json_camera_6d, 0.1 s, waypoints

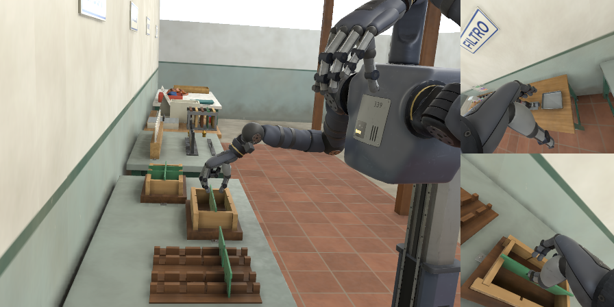R -52 116 1589, -12 96 24, -99 -10 -9, 28, tips 15 25 124, 24 68 126, 6 68 125, -10 40 65, -21 38 59. L 181 -105 736, -6 97 22, 83 -7 55, 96, tips 15 12 123, 21 -106 124, 4 -106 125, -13 -107 122, -28 -104 102. Camera 1436, 6 -97 -21
{"right": {"position": [-0.052, 0.116, 1.589], "rotation": [0.067, 0.250, -0.966, -0.991, -0.096, -0.093], "gripper": 0.028, "thumb": [0.015, 0.025, 0.124], "index": [0.024, 0.068, 0.126], "middle": [0.006, 0.068, 0.125], "ring": [-0.010, 0.040, 0.065], "little": [-0.021, 0.038, 0.059]}, "left": {"position": [0.181, -0.105, 0.736], "rotation": [-0.551, -0.213, 0.807, 0.832, -0.069, 0.550], "gripper": 0.096, "thumb": [0.015, 0.012, 0.123], "index": [0.021, -0.106, 0.124], "middle": [0.004, -0.106, 0.125], "ring": [-0.013, -0.107, 0.122], "little": [-0.028, -0.104, 0.102]}}

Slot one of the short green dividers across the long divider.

{"right": {"position": [-0.040, 0.137, 1.496], "rotation": [0.059, 0.253, -0.966, -0.992, -0.092, -0.084], "gripper": 0.029, "thumb": [0.015, 0.025, 0.125], "index": [0.024, 0.069, 0.126], "middle": [0.006, 0.068, 0.125], "ring": [-0.010, 0.040, 0.065], "little": [-0.021, 0.039, 0.060]}, "left": {"position": [0.180, -0.105, 0.737], "rotation": [-0.541, -0.211, 0.814, 0.839, -0.067, 0.540], "gripper": 0.096, "thumb": [0.015, 0.012, 0.123], "index": [0.021, -0.106, 0.124], "middle": [0.004, -0.106, 0.125], "ring": [-0.013, -0.107, 0.122], "little": [-0.028, -0.104, 0.102]}}
